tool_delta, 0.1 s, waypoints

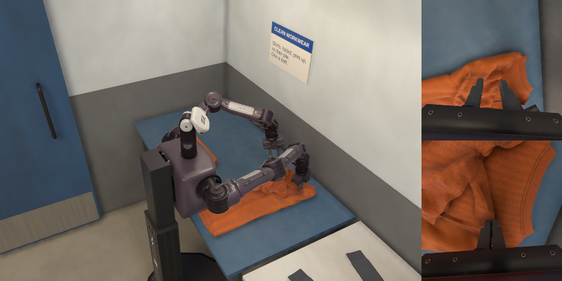R 476 1407 1498, 7 99 8, 74 -11 67, 2. L 345 1286 1629, 20 98 -5, 98 -19 7, 30. Base. Camera 2237, -1 58 81, 100 1 0

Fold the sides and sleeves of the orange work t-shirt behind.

R508517504500500500498 L500499500 B500500500
